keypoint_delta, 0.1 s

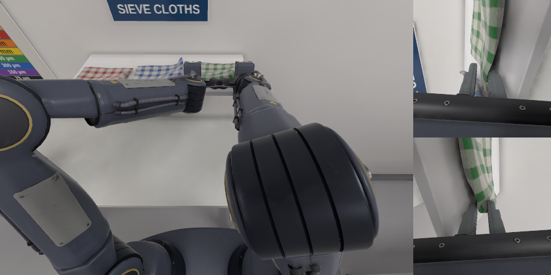R 106 366 548, 0 39 92, 0 -92 39, 16. L -39 366 547, 0 39 92, 0 92 -39, 16. Base. Head 0 52. Camera 748, 0 79 61, 100 0 0

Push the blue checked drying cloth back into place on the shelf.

R500490482499512494499494503 L500492483500510496500494504 B500500500
